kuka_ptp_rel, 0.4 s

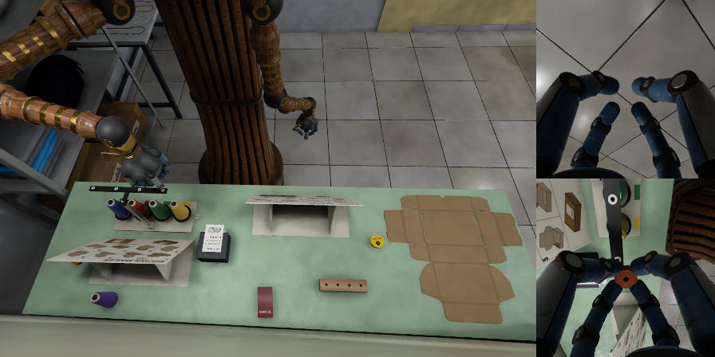R joints 45 92 -102 126 84 -79 -53, 531 -138 1094, 0 1 -100, -69 73 1, 22, tips 0 -20 177, 21 0 177, 0 21 177, -20 1 176. L joints 90 0 52 50 0 -50 -52, -178 442 425, 0 0 -100, 0 -100 0, 30, tips 0 24 178, 25 0 179, 0 -25 179, -25 0 179. Torso joints 477. Base. Camera 973 334 1975, -46 -7 -89, -6 100 -5

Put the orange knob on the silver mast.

R: PTP_REL {A1 3.47, A2 2.07, A3 0.49, A4 -1.98, A5 2.39, A6 0.70, A7 -22.33}
R: GRIP(6.8)
L: PTP_REL {A1 0.30, A2 0.33, A3 0.29, A4 -0.51, A5 -0.35, A6 0.31, A7 -0.36}
L: GRIP(30.2)
SET_torso({t1 1.4})
